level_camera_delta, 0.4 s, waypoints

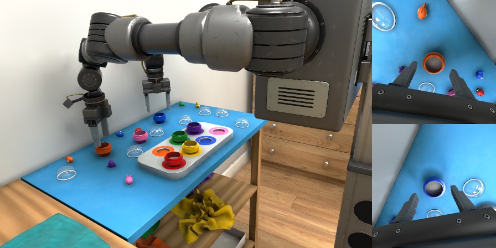R -141 409 1173, 0 100 0, 98 0 18, 72. L -311 410 903, 0 100 0, 8 0 100, 72. Base. Camera 475, -2 39 92, 100 6 0

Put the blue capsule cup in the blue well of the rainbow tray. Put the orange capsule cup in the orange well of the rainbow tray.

R500540500500500500500 L499539500500500500500 B500500500
